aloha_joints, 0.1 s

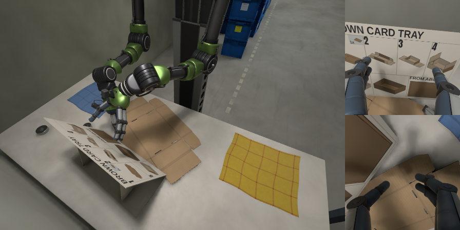R joints -16 8 89 20 -62 147, 556 -55 70, 1 -1 -100, -71 -70 0, 54, tips 0 -36 145, 12 35 147, -12 35 146. L joints -11 7 103 37 -59 75, 672 70 236, 81 -1 -59, -2 -100 -1, 126, tips 0 74 146, 12 -73 147, -12 -74 147. Torso joints 712. Base. Camera 818 469 693, -54 -37 -76, -55 83 -2
[-0.191, 0.122, 1.803, 0.652, -1.028, 1.303, 1.00, 0.000, 0.074, 0.146, 0.012, -0.073, 0.147, -0.012, -0.074, 0.147, -0.274, 0.145, 1.552, 0.347, -1.080, 2.560, 0.42, 0.000, -0.036, 0.145, 0.012, 0.035, 0.147, -0.012, 0.035, 0.146, 0.712, 0.000, 0.000, 0.000]

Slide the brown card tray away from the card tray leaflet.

[-0.151, 0.086, 1.871, 0.642, -1.190, 1.362, 1.00, 0.000, 0.074, 0.146, 0.012, -0.073, 0.147, -0.012, -0.074, 0.147, -0.254, 0.137, 1.561, 0.419, -1.093, 2.424, 0.50, 0.000, -0.041, 0.145, 0.012, 0.040, 0.147, -0.012, 0.039, 0.147, 0.712, 0.000, 0.000, 0.000]
